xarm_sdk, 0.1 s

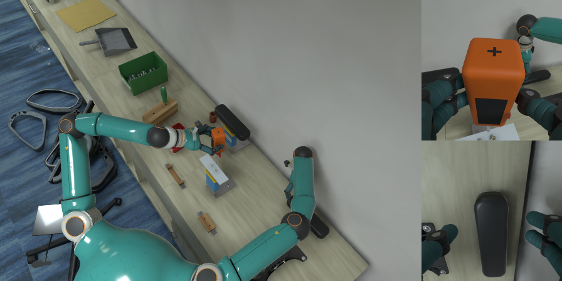R 632 -399 103, -7 -13 -99, 88 -47 0, 76, tips 0 -47 145, 12 46 147, -12 46 147. L 527 -64 405, 60 -65 -47, -74 -67 -1, 35, tips 0 26 145, 12 -26 146, -12 -26 146. Base. Camera -114 -312 1355, 54 23 -81, 41 -91 1
right.set_servo_cartesian([631.8, -398.6, 102.7, -179.9, 8.8, 61.7])
right.set_gripper_position(511)
right.move_thumb(0.0, -46.8, 145.4)
right.move_index(11.5, 46.1, 146.6)
right.move_middle(-11.5, 46.1, 146.6)
left.set_servo_cartesian([527.1, -63.6, 404.7, -178.6, -62.1, -48.8])
left.set_gripper_position(239)
left.move_thumb(0.0, 26.1, 144.5)
left.move_index(11.5, -26.3, 146.1)
left.move_middle(-11.5, -26.5, 146.2)
base.move(0.0, 0.0, 0.0)

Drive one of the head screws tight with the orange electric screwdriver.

right.set_servo_cartesian([629.9, -402.0, 101.0, -179.9, 8.6, 61.8])
right.move_thumb(0.0, -46.9, 145.4)
right.move_index(11.5, 46.4, 146.3)
right.move_middle(-11.5, 46.5, 146.3)
left.set_servo_cartesian([525.1, -63.7, 404.0, -178.6, -62.2, -48.8])
left.set_gripper_position(141)
left.move_thumb(0.0, -5.7, 130.5)
left.move_index(11.5, -0.4, 137.1)
left.move_middle(-11.5, 0.3, 136.3)
